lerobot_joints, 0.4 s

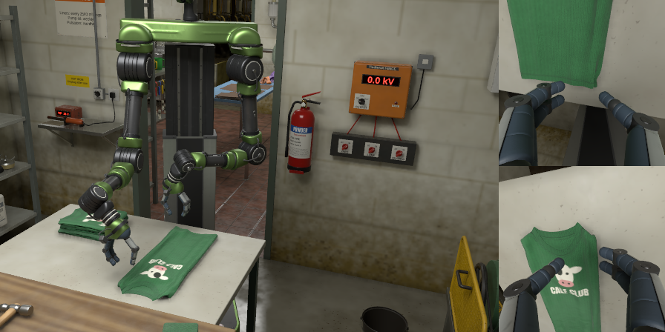R joints 15 13 80 48 -83 99, 579 -247 902, 7 14 -99, -44 -89 -15, 51, tips 0 -35 145, 12 33 147, -12 33 147. L joints -62 -15 114 25 -80 126, 201 -63 902, 7 14 -99, -43 -89 -15, 50, tips 0 34 145, 12 -33 147, -12 -33 147. Torso joints 749. Base. Camera 2044 -65 1768, -93 15 -33, 15 99 4
{"right_j1.pos": 14.8, "right_j2.pos": 13.1, "right_j3.pos": 79.6, "right_j4.pos": 47.9, "right_j5.pos": -83.0, "right_j6.pos": 99.4, "right_grip.pos": 41, "right_thumb_x.pos": 0.0, "right_thumb_y.pos": -34.8, "right_thumb_z.pos": 145.2, "right_index_x.pos": 11.5, "right_index_y.pos": 33.5, "right_index_z.pos": 146.6, "right_middle_x.pos": -11.5, "right_middle_y.pos": 33.3, "right_middle_z.pos": 146.6, "left_j1.pos": -61.8, "left_j2.pos": -14.7, "left_j3.pos": 113.7, "left_j4.pos": 25.1, "left_j5.pos": -80.3, "left_j6.pos": 125.6, "left_grip.pos": 40, "left_thumb_x.pos": 0.0, "left_thumb_y.pos": 34.2, "left_thumb_z.pos": 145.4, "left_index_x.pos": 11.5, "left_index_y.pos": -33.0, "left_index_z.pos": 146.6, "left_middle_x.pos": -11.5, "left_middle_y.pos": -33.3, "left_middle_z.pos": 146.6, "t1.pos": 748.6, "forward.pos": 0.0, "left.pos": 0.0, "turn_left.pos": 0.0}

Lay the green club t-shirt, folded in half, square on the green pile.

{"right_j1.pos": 13.1, "right_j2.pos": 9.7, "right_j3.pos": 85.3, "right_j4.pos": 45.0, "right_j5.pos": -84.0, "right_j6.pos": 92.6, "right_grip.pos": 47, "right_thumb_x.pos": 0.0, "right_thumb_y.pos": -38.8, "right_thumb_z.pos": 145.2, "right_index_x.pos": 11.5, "right_index_y.pos": 38.5, "right_index_z.pos": 146.6, "right_middle_x.pos": -11.5, "right_middle_y.pos": 38.3, "right_middle_z.pos": 146.6, "left_j1.pos": -60.7, "left_j2.pos": -14.8, "left_j3.pos": 114.0, "left_j4.pos": 25.5, "left_j5.pos": -80.3, "left_j6.pos": 125.5, "left_grip.pos": 48, "left_thumb_x.pos": 0.0, "left_thumb_y.pos": 39.2, "left_thumb_z.pos": 145.4, "left_index_x.pos": 11.5, "left_index_y.pos": -38.0, "left_index_z.pos": 146.6, "left_middle_x.pos": -11.5, "left_middle_y.pos": -38.3, "left_middle_z.pos": 146.6, "t1.pos": 748.6, "forward.pos": 0.0, "left.pos": 0.1, "turn_left.pos": 0.0}
